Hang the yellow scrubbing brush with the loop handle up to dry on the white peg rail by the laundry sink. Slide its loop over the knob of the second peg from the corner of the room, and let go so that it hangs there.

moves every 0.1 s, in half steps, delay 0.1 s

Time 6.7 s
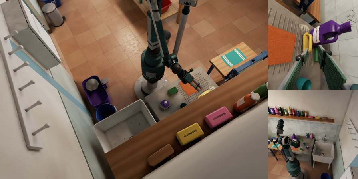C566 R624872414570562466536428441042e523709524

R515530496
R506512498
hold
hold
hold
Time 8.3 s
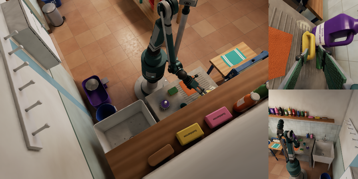C566 R638888407570563467537429440042e544712493

R515516493
R513514494
R506508498
hold
hold
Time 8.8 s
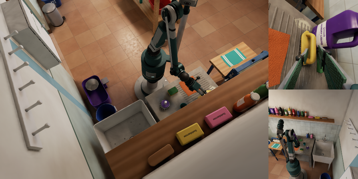C566 R643893405570564468537429440042e550715486

R502500499500500500460
R502500499500500500460
R500500500500500500460
hold
hold
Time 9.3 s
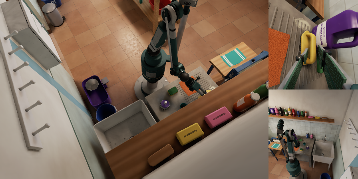C566 R642893405570564468537429440042e550715486

R500500500500500500471
hold
hold
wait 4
R491492508
R479484515
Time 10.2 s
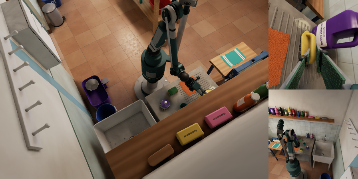C566 R642893405570564468537429440022e550715485

R462472526
R453464534
R445456537499502498500
R443454534500504497500
R439452530501504494500
